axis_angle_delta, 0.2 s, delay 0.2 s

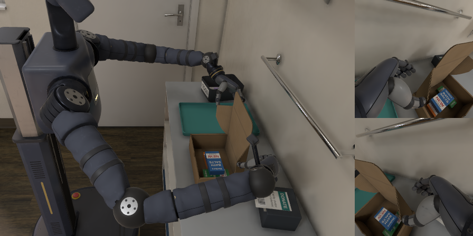R 622 -306 977, -16 75 -65, 98 21 0, 67, tips 16 6 125, 21 88 125, 4 88 125, -12 89 122, -27 91 109. L 638 16 976, -23 -73 -64, -95 30 0, 66, tips 16 -7 124, 21 -88 126, 4 -88 126, -12 -89 122, -27 -88 109. Base. Camera 258 -911 1611, 15 79 -59, 99 -14 6

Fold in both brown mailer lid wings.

right position: -2.1 3.6 -0.1; rotation: -0.04 -0.05 1.00 1.7; gripper: 6.5; thumb: 0.4 0.2 0.0; index: 0.0 0.0 0.0; middle: 0.0 0.1 0.0; little: 0.0 0.0 0.0
left position: -2.6 -3.4 -0.1; rotation: -0.07 -0.19 -0.98 2.1; gripper: 6.5; thumb: 0.4 -0.1 0.0; index: 0.0 0.0 0.0; middle: 0.0 0.0 0.0; ring: 0.0 0.0 0.0; little: 0.0 0.0 0.0
base: 0.0 0.0 0.0
